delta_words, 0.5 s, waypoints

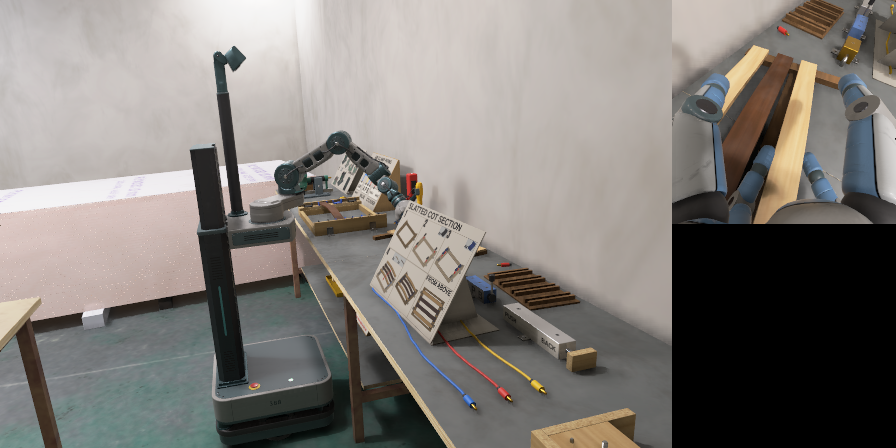R 305 538 1831, 44 62 -65, -88 44 -18, 118, tips 0 -93 157, 93 0 158, 0 44 158, -28 0 158. Base. Camera 597, -2 25 97, 100 7 0

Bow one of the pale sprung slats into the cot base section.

R left 1 up 58 away 1 tipaway 0 close 15t500500500i500500500m500483495r509500496
